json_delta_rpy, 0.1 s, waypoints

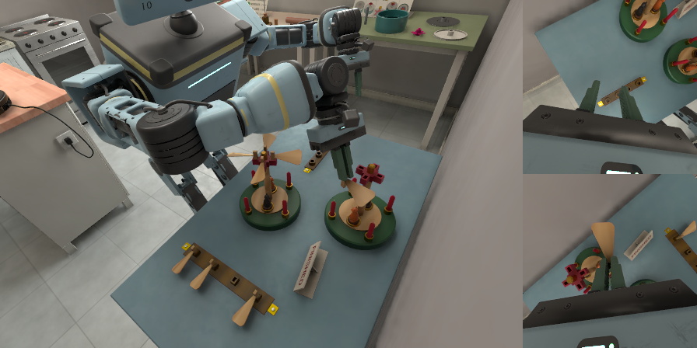R 599 -61 267, 41 -21 -89, -45 -89 0, 6. L 455 312 243, 32 -27 -91, -65 -76 0, 36. Base. Camera 740 -487 700, -48 53 -70, 80 59 -10

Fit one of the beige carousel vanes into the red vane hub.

{"right": {"position": {"x": 24.4, "y": 43.8, "z": 11.5}, "rotation": {"roll": 0.2, "pitch": -0.6, "yaw": 9.2}, "grip": 0.00}, "left": {"position": {"x": -0.1, "y": 0.2, "z": -0.8}, "rotation": {"roll": -0.2, "pitch": -0.1, "yaw": -0.6}}, "base": {"forward": -0.6, "left": 0.3, "turn_left": 0.0}}
